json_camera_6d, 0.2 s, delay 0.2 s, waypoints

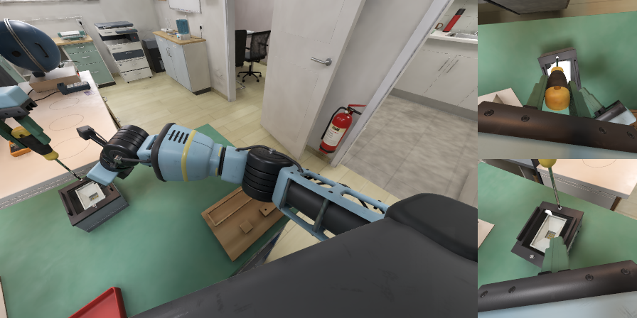R -401 50 464, -76 38 53, 11 -72 69, 0. L -518 -46 401, 1 69 72, 93 -27 25, 33. Base. Head -18 47. Camera 499, 0 -69 -73
{"right": {"position": [-0.401, 0.050, 0.464], "rotation": [-0.639, -0.582, -0.503, 0.115, -0.719, 0.686], "gripper": 0.000}, "left": {"position": [-0.518, -0.046, 0.401], "rotation": [-0.368, -0.667, 0.647, 0.930, -0.269, 0.252], "gripper": 0.033}, "base": [0.000, 0.000, 0.000], "head": [-0.312, 0.816]}

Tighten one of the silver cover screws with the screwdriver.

{"right": {"position": [-0.401, 0.049, 0.464], "rotation": [-0.641, -0.582, -0.500, 0.120, -0.719, 0.684], "gripper": 0.000}, "left": {"position": [-0.518, -0.048, 0.403], "rotation": [-0.969, -0.172, 0.179, 0.248, -0.700, 0.670], "gripper": 0.000}, "base": [0.000, 0.000, 0.000], "head": [-0.309, 0.817]}
